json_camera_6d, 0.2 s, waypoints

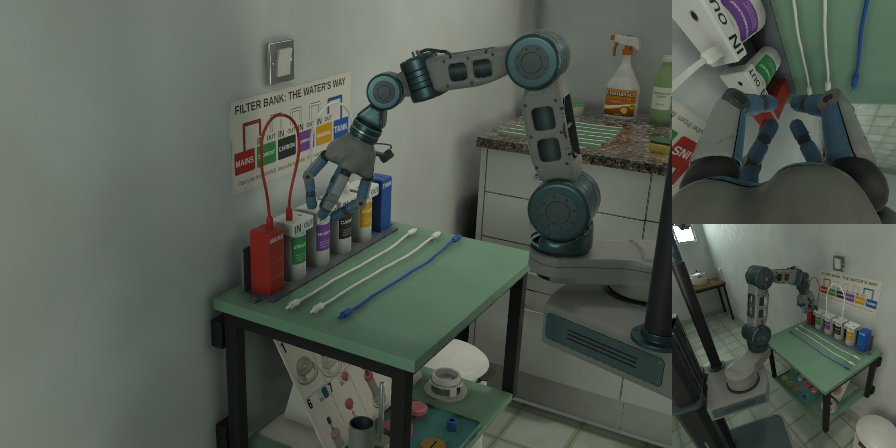R -22 -34 1664, -45 84 31, -5 32 -95, 32, tips 0 -25 158, 25 0 158, 0 25 158, -25 0 158. Camera 719, 1 -94 -34
{"arm": {"position": [-0.022, -0.034, 1.664], "rotation": [0.891, 0.442, 0.103, -0.050, 0.320, -0.946], "gripper": 0.032, "thumb": [0.000, -0.025, 0.158], "index": [0.025, 0.000, 0.158], "middle": [0.000, 0.025, 0.158], "ring": [-0.025, 0.000, 0.158]}}

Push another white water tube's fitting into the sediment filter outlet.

{"arm": {"position": [-0.013, -0.015, 1.658], "rotation": [0.851, 0.486, -0.200, -0.280, 0.096, -0.955], "gripper": 0.031, "thumb": [0.000, -0.025, 0.158], "index": [0.025, 0.000, 0.157], "middle": [0.000, 0.025, 0.157], "ring": [-0.025, 0.000, 0.158]}}
